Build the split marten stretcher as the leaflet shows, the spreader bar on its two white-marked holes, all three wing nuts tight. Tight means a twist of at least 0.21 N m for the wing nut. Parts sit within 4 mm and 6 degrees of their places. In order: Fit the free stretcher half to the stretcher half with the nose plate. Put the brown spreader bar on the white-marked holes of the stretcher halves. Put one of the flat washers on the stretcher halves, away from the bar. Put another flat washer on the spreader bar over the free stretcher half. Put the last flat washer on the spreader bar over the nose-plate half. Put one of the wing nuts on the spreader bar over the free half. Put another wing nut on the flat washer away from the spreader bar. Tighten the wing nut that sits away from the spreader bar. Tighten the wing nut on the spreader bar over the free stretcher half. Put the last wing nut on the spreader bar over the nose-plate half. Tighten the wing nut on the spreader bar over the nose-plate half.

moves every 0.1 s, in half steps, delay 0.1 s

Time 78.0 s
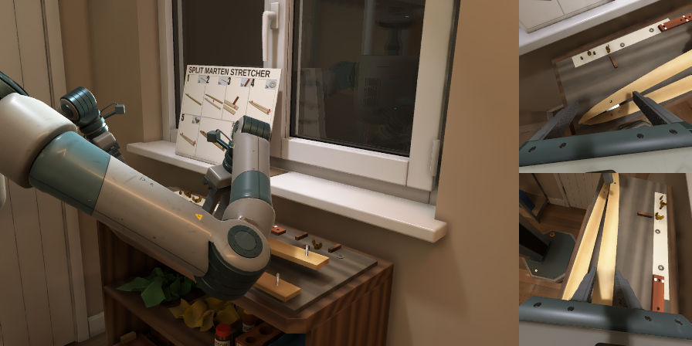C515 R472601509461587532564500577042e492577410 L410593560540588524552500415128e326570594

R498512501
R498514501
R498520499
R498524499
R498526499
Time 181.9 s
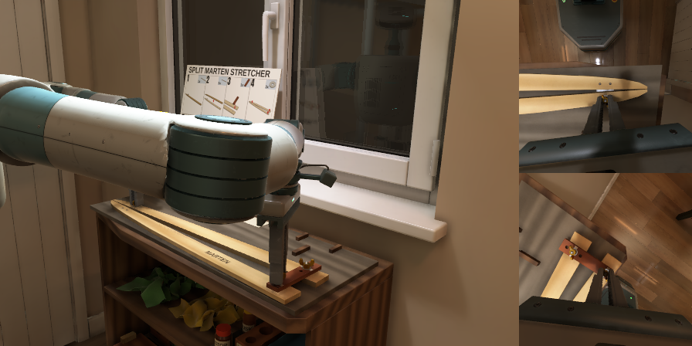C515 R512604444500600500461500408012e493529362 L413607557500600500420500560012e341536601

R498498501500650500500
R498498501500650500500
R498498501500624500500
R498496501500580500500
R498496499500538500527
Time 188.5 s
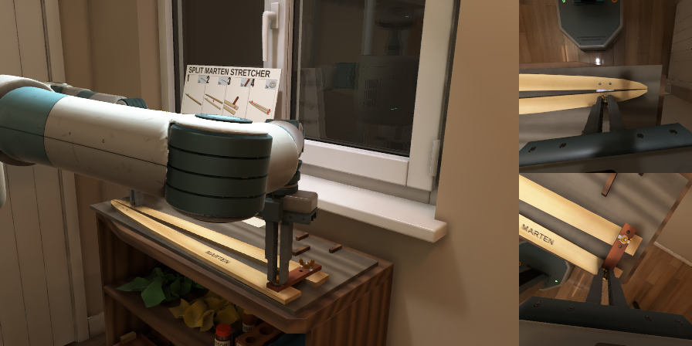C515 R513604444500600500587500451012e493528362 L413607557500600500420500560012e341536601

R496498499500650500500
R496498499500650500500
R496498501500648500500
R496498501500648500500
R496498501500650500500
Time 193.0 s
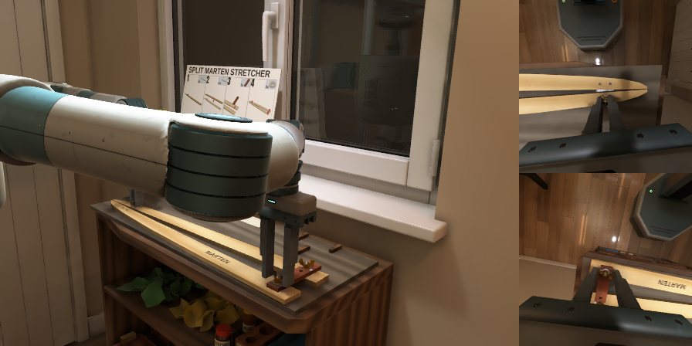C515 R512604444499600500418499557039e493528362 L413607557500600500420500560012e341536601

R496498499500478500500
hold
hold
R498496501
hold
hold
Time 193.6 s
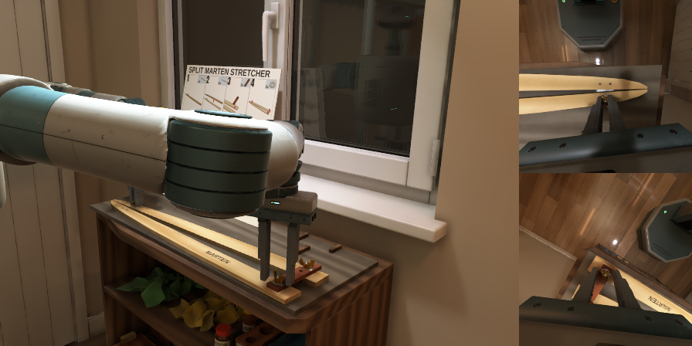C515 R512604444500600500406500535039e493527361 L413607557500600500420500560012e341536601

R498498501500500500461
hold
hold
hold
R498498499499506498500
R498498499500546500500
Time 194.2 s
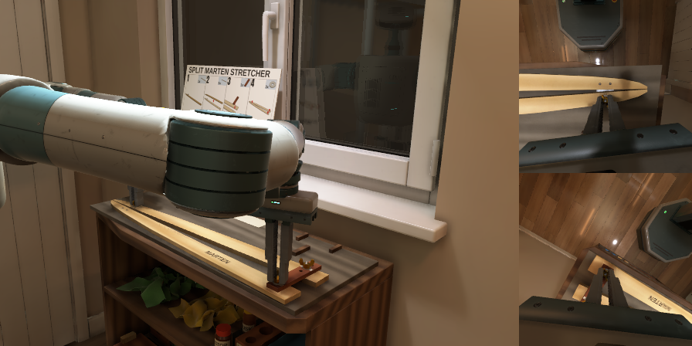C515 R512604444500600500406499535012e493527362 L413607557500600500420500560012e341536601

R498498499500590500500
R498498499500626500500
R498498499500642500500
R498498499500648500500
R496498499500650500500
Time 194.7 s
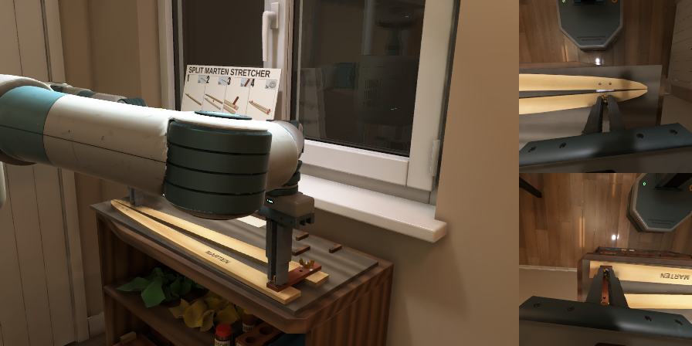C515 R513604444500600501441500581012e493528361 L413607557500600500420500560012e341536601

R496498499500650500500
R496498499500648500500
R496498501501648502500e504498505
R498498501501648502500
R498498501501650502500
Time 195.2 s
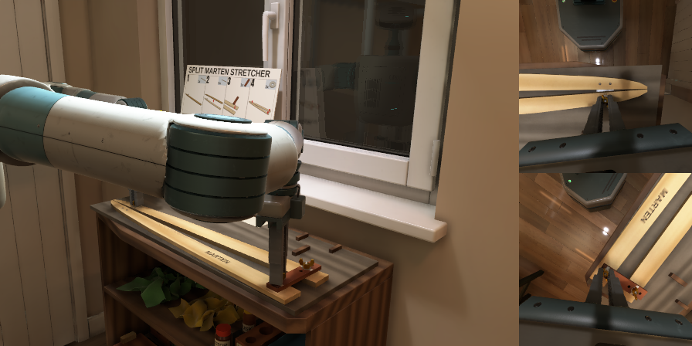C515 R512604444500600500549500587012e493528361 L413607557500600500420500560012e341536601

R498498501500650500500
R498498501500650500500
R498498501500650500500
R498498501500650500500
R496498501500650500500
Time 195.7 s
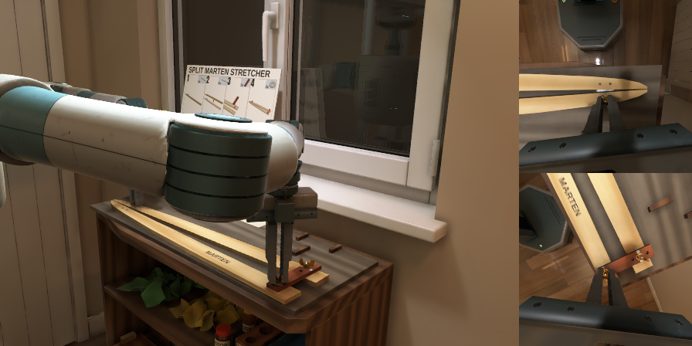C515 R512604444500600500599500511012e493528362 L413607557500600500420500560012e341536601

R496498501500648500500e502498501
R498498501500648500500
R498498501500648500500
R498498499500650500500
R498498499500650500500
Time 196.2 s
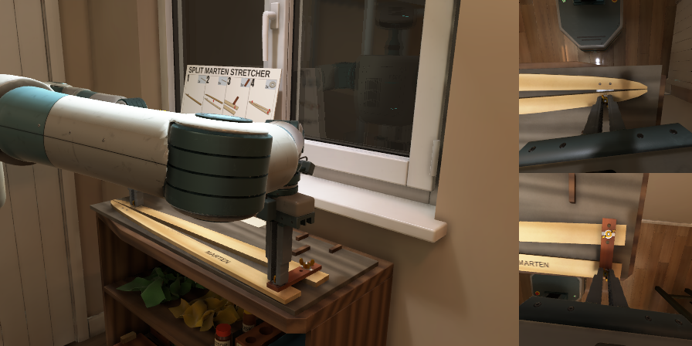C515 R512604444500600500560500420012e493528362 L413607557500600500420500560012e341536601

R498498499500650500500
R498498499500650500500
R498498499500650500500e503496503
R498498499500650500500
R498498499500650500500
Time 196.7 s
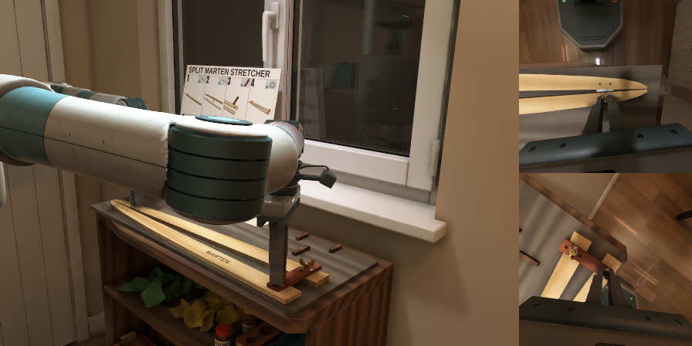C515 R513604444500600500461500408012e493529362 L413607557500600500420500560012e341536601

R498498499500650500500
R498498499500642500500
R498498499500602500500
R496498499500558500527
hold
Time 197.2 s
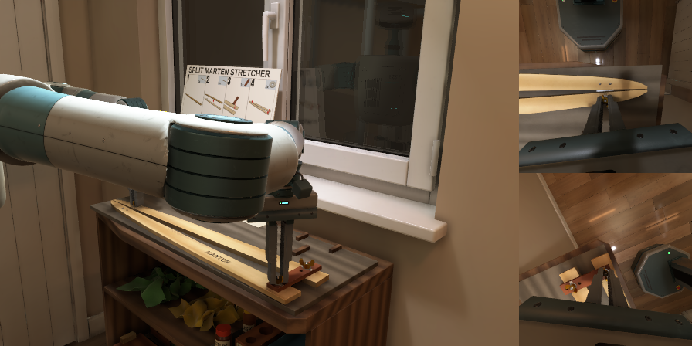C515 R513604444500600500402500481012e493529362 L413607557500600500420500560012e341536601

hold
hold
R498496501500492500500
R498496501500456500500
R498498501500416500500
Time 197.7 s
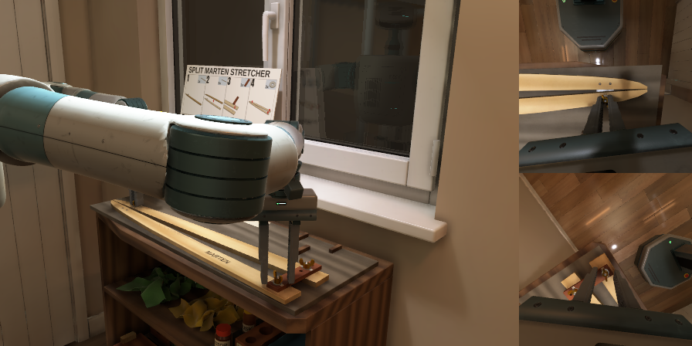C515 R512605444500600500400500491039e493529361 L413607557500600500420500560012e341536601

R498498501500384500500
R498498501500368500500
R498498501502364499500e503494503
R498498499502362499500
R498496499502362499500
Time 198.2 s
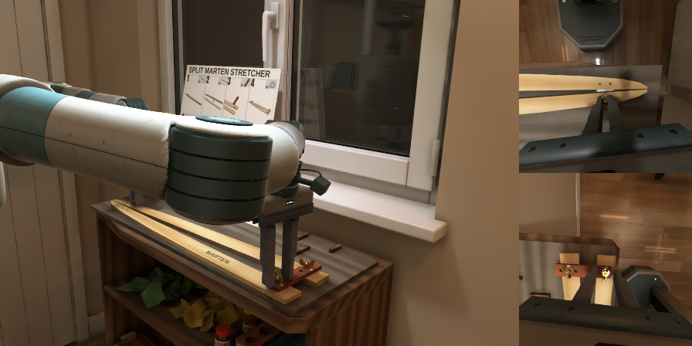C515 R512605444499600500432500426039e493529362 L413607557500600500420500560012e341536601

R496496499499362498500
R496496501499362498500
R496498501499362498500
R498498501500362500500
R498498499500362500500
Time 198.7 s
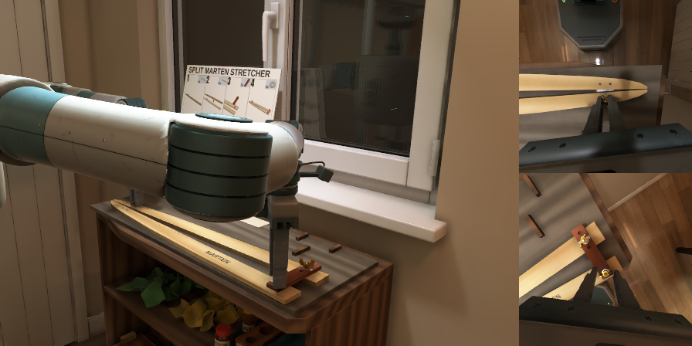C515 R512604444500600500522500402039e493528362 L413607557500600500420500560012e341536601

R498498499500362500500
R498498499500368500500
R498498501500404500500
hold
hold
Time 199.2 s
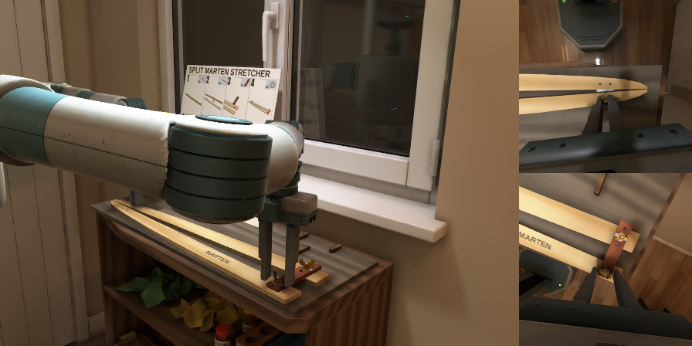C515 R512605444500600500591500458039e493529362 L413607557500600500420500560012e341536601

R496496501502494499500
hold
hold
R498498499500500500500
hold
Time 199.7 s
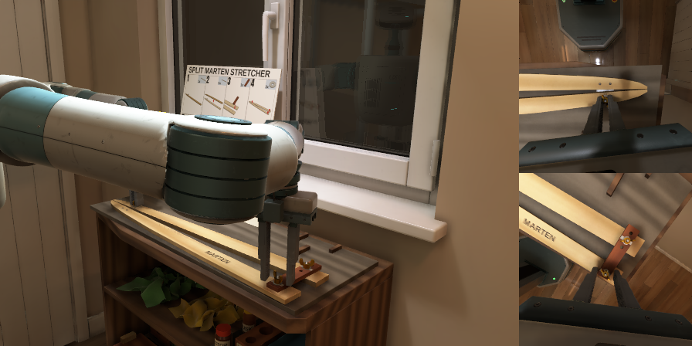C515 R512604444500600501594500466039e492529361 L413607557500600500420500560012e341536601

R498498499500500500461
hold
hold
hold
R498498501500518500500
R498498501500548500500e504496505
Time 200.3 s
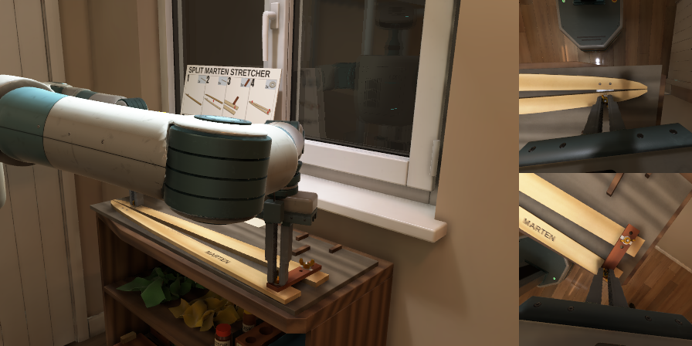C515 R512605444500600501594500466012e492529361 L413607557500600500420500560012e341536601

R498498501500578500500
R498498501500596500500
R498498499500602500500
R496498499500602500500
R496498499500602500500
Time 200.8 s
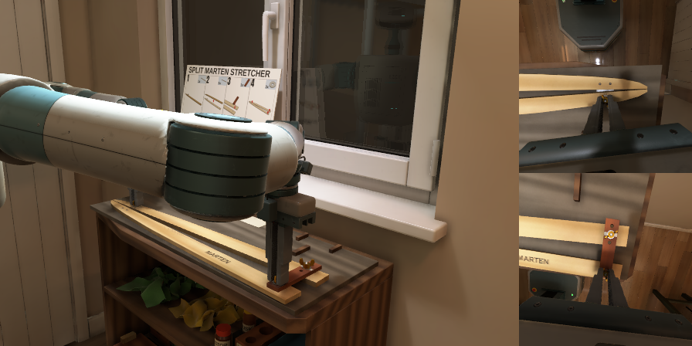C515 R513605444500600501567500426012e492528361 L413607557500600500420500560012e341536601

R496498499500600500500
R498498499500596500500
R498498499500594500500
R498498499500594500500
R498498499500596500500e504498505
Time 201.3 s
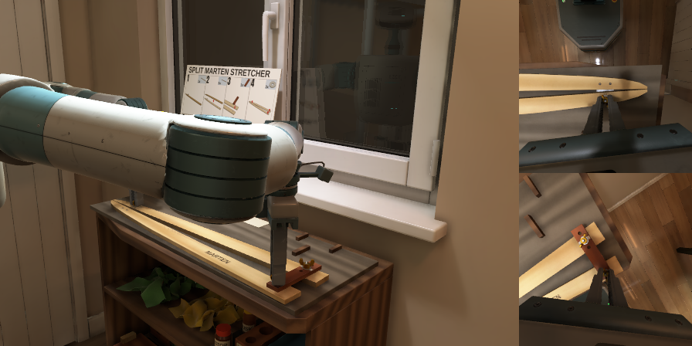C515 R512605444500600501506501400012e492529361 L413607557500600500420500560012e341536601

R498496499500580500500
R498496501500554500500
hold
hold
hold
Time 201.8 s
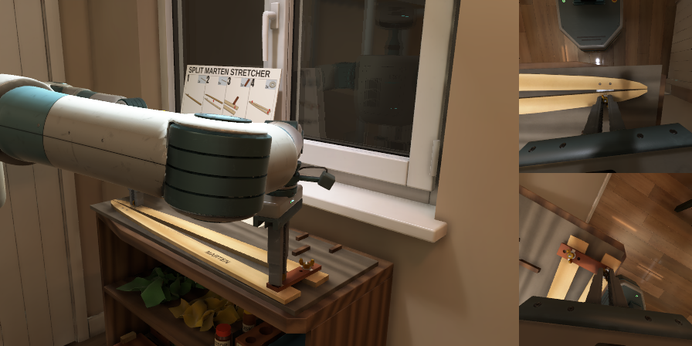C515 R512605444500600500460501408012e492528361 L413607557500600500420500560012e341536601

hold
hold
hold
R498498499500502500524 L496498499500500500524
hold
hold
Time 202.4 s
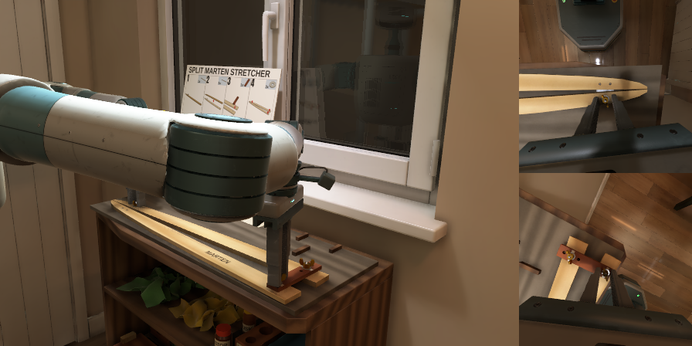C515 R513605444500600500459500409036e493528361 L413607557500600500420500560036e341536601

hold
R496490501 L498492501
R496478501 L498480501
R496460501 L498462501
R496446499 L498446499
R498428499 L498430499
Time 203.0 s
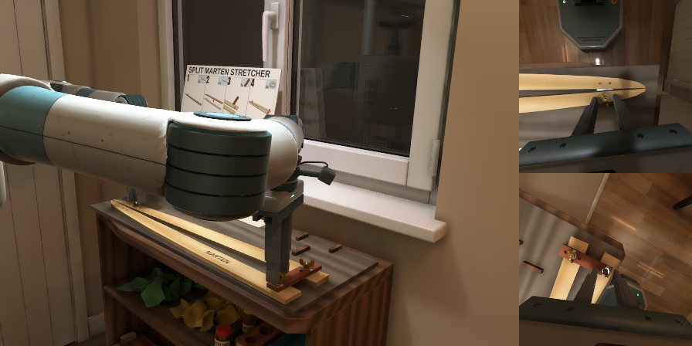C515 R512601444500600500458500409036e492528361 L413603557500600500420500560036e341535602

R498412499 L498414499e505446503
R498410501 L498410501e503442503
R498422501e507486508 L498424501
R498446501e507488508 L496446499
hold
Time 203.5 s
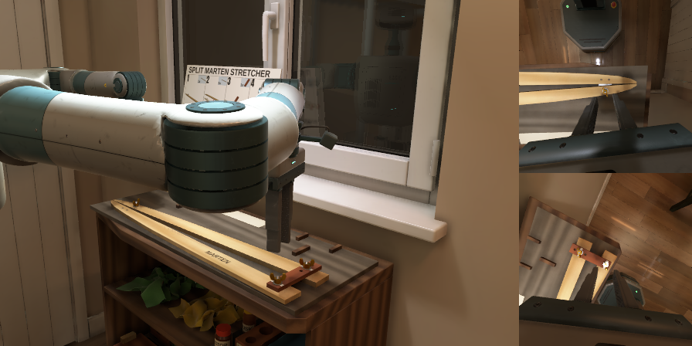C515 R512586444500600501458501409036e492525361 L413588557500600500420500560036e341525602

hold
hold
L498498501
hold
R496496499
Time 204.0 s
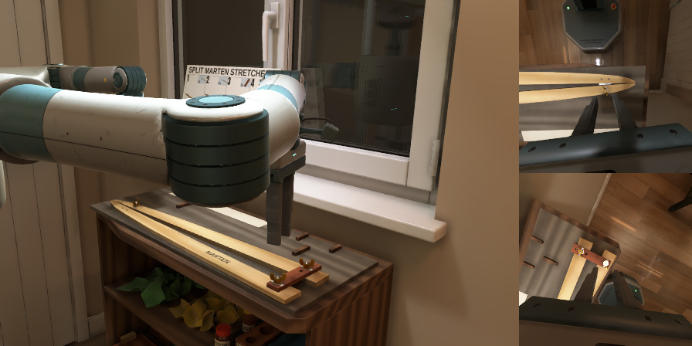C515 R513583444500600500458500409036e493524361 L413586557500600500420500560036e341522602

hold
hold
hold
hold
hold
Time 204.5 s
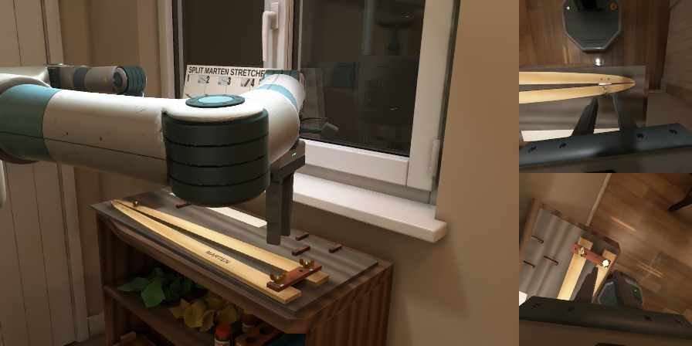C515 R512583444500600500458500409036e493524361 L413586557500600500420500560036e341522602

done
